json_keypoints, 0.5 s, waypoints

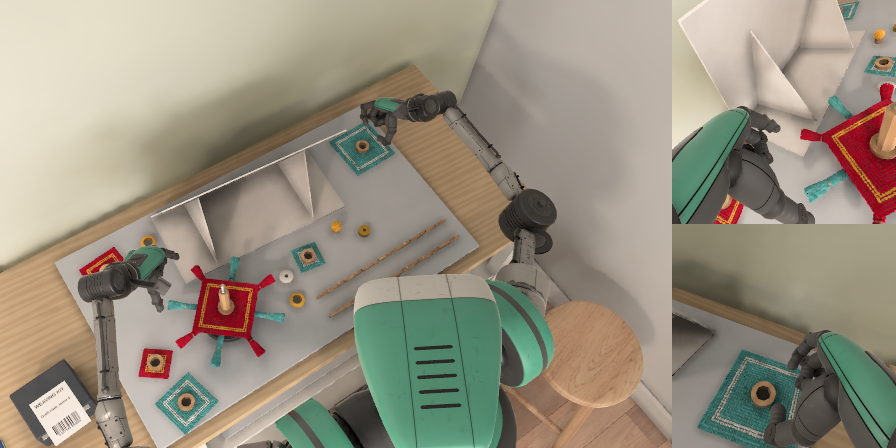R 680 -373 859, 0 42 -91, 100 0 0, 27, tips 16 17 107, 16 76 107, 6 43 74, -10 40 66, -21 39 59. L 566 246 922, -18 -18 -97, -72 70 0, 72, tips 15 12 123, 15 -106 124, 6 -44 75, -10 -40 66, -21 -39 59. Base. Camera -45 374 2261, 35 -33 -88, -57 -82 8
{"right": {"points": [680.0, -423.6, 968.0, 656.1, -373.2, 859.2, 703.0, -373.3, 859.0], "thumb": [16.0, 17.4, 106.9], "index": [16.3, 75.6, 107.3], "middle": [6.1, 43.1, 74.2], "ring": [-10.2, 40.1, 65.8], "little": [-21.1, 38.8, 59.3]}, "left": {"points": [587.5, 267.5, 1037.8, 532.9, 277.6, 921.9, 598.8, 213.6, 921.7], "thumb": [14.6, 12.3, 122.7], "index": [15.0, -105.6, 123.7], "middle": [6.0, -43.5, 74.5], "ring": [-9.6, -40.1, 65.7], "little": [-21.2, -39.2, 59.4]}, "base": [0.0, 0.0, 0.000]}

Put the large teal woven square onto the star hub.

{"right": {"points": [681.7, -402.2, 930.4, 657.0, -350.7, 822.3, 704.3, -350.7, 821.8], "thumb": [16.0, 17.8, 106.9], "index": [16.3, 75.6, 107.2], "middle": [6.1, 43.1, 74.4], "ring": [-10.3, 39.9, 65.8], "little": [-20.7, 38.9, 59.3]}, "left": {"points": [587.5, 267.5, 1037.8, 533.0, 277.5, 921.9, 598.7, 213.7, 921.7], "thumb": [15.2, 11.5, 123.1], "index": [15.1, -105.4, 123.7], "middle": [6.0, -43.5, 74.4], "ring": [-9.7, -40.2, 65.8], "little": [-20.6, -38.7, 59.7]}, "base": [-0.1, -0.1, 0.000]}
